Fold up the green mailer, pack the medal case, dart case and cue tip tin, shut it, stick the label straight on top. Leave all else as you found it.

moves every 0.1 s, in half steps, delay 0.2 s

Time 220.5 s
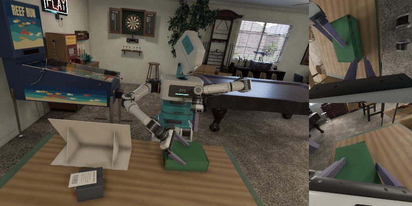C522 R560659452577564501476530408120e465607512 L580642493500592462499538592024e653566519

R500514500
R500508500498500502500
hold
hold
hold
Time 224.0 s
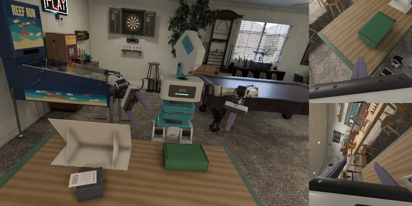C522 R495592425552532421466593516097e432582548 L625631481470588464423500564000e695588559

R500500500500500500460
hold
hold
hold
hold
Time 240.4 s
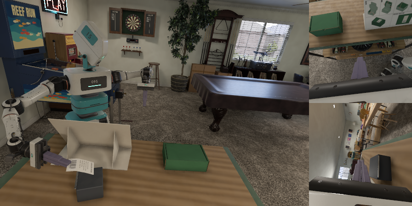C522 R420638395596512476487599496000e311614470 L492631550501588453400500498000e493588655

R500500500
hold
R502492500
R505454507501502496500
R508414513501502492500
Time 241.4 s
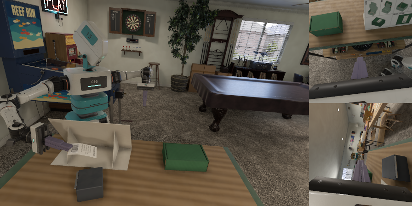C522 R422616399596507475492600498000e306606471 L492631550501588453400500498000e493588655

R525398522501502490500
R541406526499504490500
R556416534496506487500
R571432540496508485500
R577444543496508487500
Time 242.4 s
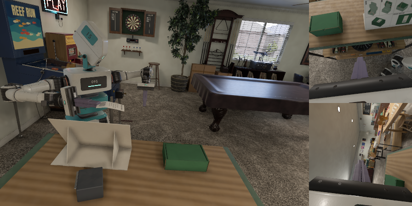C522 R452572419592486463513599494000e320588467 L492631550501588453400500498000e493588655

R558498582504514503500
R553510586505514507500
R547520589505512511500
R545528589505510511500
R545532589505510509500e576472518
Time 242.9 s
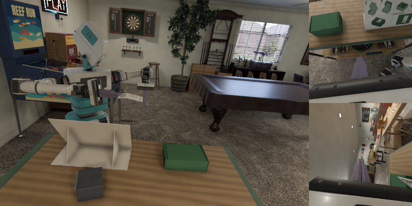C522 R467570439587488453511599495000e333579468 L492631550501588453400500498000e493588655

R545534587505510509500e584476523
R545538585505510509500e587482528
R545546583505508509500e589494530
R546552579505508509500e590502534
R543562572503508508500e588510538
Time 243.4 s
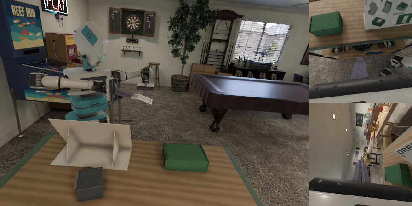C522 R479579464583498444501600499000e354572473 L492631550501588453400500498000e493588655

R538574566503508508500e580520537
R531586553503506510500e570532534
R526594544501504510500e561538530
R525596540499504510500e556542532
R523590537499504510500e552542533
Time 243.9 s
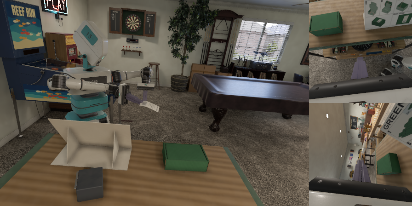C522 R490598483579507439493600502000e377576483 L492631550501588453400500498000e493588655

R515556524
R503518508
hold
hold
hold
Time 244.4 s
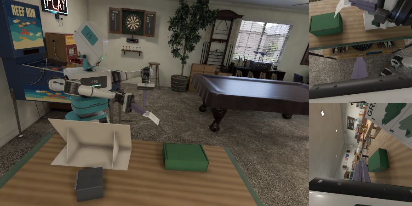C522 R495616490576511436487599502000e387584489 L492631550501588453400500498000e493588655

hold
B500500503
B500500509
B500500519
B500500530
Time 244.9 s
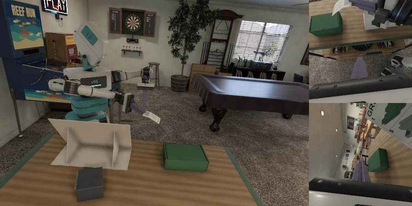C522 R495616490577512437487599502000e387584489 L492631550502588453400500497000e493588655

R502500502 L502500502 B500500539
B500500547
R502500502 L500500502 B500500555
R502500502 B500500563
L500500502 B500500569
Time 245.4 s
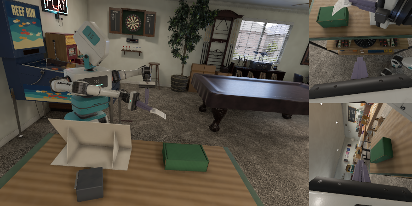C522 R507616506584512447487599500000e400584492 L496631565507588454401500485000e484588670

R500500502 B500500573
R500500502 B500500576
B500500578
B500500579
B500500578
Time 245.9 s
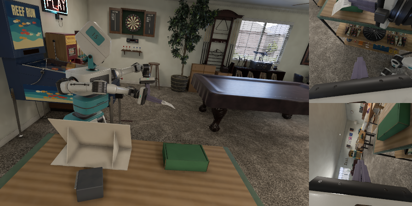C522 R525616546595512471487599497000e425584504 L499631600519588457409500459000e459588698

B500500576
B500500573
B500500568
B500500562
B500500556
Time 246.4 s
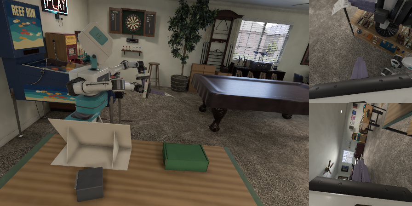C522 R531616594599512500488599493000e449584524 L491631638531588464424500435000e425588719

R500500498 B500500548
B500500540
R500500498 L500500498 B500500530
R500500498 B500500520
L502500498 B500500510
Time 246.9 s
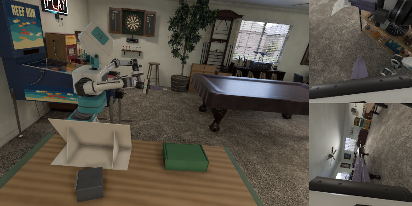C522 R528616626597512520490599491000e461584541 L479631661538588471439500421000e398588728

R501500496 L502500498 B501500503
B505500500
B509500500
B514500500
B519500500
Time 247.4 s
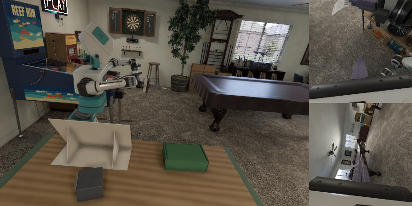C522 R527616632597511524491599490000e464584544 L477631665539588473442500418000e394588729

B523500500
B527500500
B531500500
B536500501
B540500501
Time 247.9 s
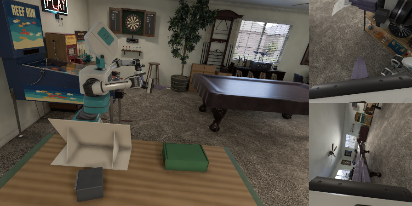C522 R538616633597511524491599490000e475584545 L488631666539588473442500418000e405588730

B543500500
B546500500
B550500500
B554500500
B557500500
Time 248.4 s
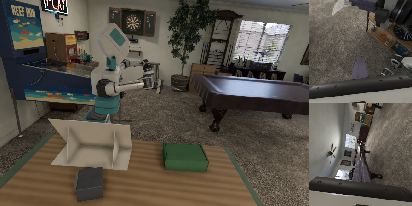C522 R560616635596512524491599490000e497584547 L511631668539588473442500418000e427588732

B560500501
B562500501
B565500500
B567500500
B569500500
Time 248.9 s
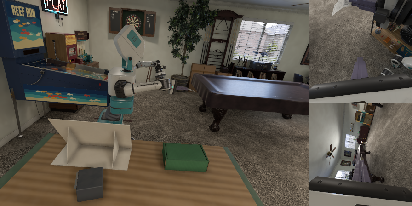C522 R596616638596512524490599490000e536584551 L546631672539588473443500418000e466588735

B570500500
B571500501
B572500501
B574500500
B574500500
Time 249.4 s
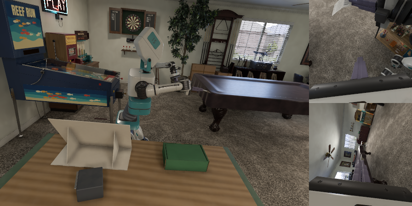C522 R630616641596512524490599490000e567584554 L580631675539588473443500418000e497588738

B574500500
B574500501
B574500501
B573500500
B572500500
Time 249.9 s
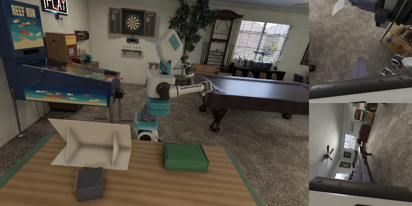C522 R671616645596512524491599490000e608584558 L621631679539588473443500418000e537588742

B571500500
B570500501
B568500501
B566500500
B564500500
